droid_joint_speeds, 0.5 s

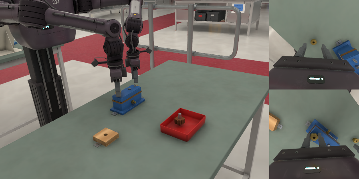R joints 93 -5 -110 71 -71 9 119, 477 75 96, 0 0 -100, -75 66 0, 26. L joints 95 68 -119 119 -67 -11 14, 365 294 63, 0 0 -100, 82 -57 0, 54. Torso joints 830. Base. Camera 1230 -542 552, -66 63 -42, 71 70 -6

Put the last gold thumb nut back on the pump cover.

[-0.01, 0.00, 0.00, 0.00, 0.00, -0.01, 0.84, 0.66, -0.01, 0.00, 0.00, 0.00, 0.01, -0.01, 0.00, 0.51, 0.003, 0.000, 0.000, 0.000]
